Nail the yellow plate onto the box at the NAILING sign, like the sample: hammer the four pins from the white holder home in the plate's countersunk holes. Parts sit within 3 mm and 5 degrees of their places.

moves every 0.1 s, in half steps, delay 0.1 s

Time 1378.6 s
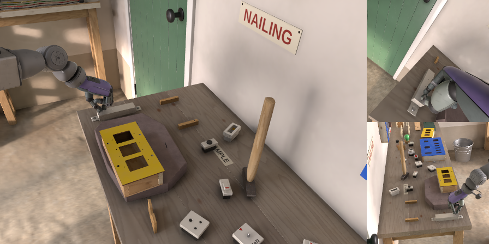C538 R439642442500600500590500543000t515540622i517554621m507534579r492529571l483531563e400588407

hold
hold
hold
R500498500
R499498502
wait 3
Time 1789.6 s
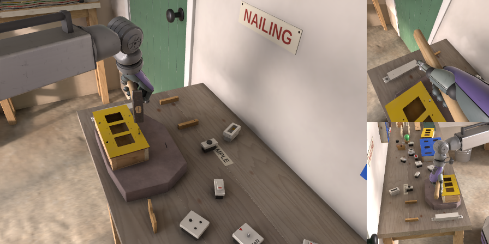C538 R462616421461590481558540570000t578584583i521534569m506535574r489532575l473535569e450560390

R500620500l500500498
R503714499
R499570497i500500496l500500498
R501346496
R497304493
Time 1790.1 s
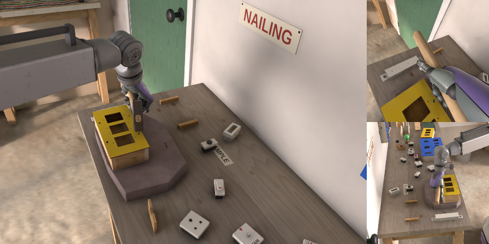C538 R462628421461590480558541570000t578584582i521534569m506535574r489532575l473535568e450570390

R496424495
R500620500l500500498
R502716501
R499570497i500500496
R501346496
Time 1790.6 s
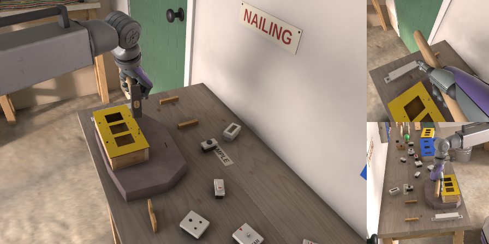C538 R462626421461590480558541570000t578584582i522534568m506535573r489532574l473535566e450569390

R497302493
R497406493
R498486499
hold
hold
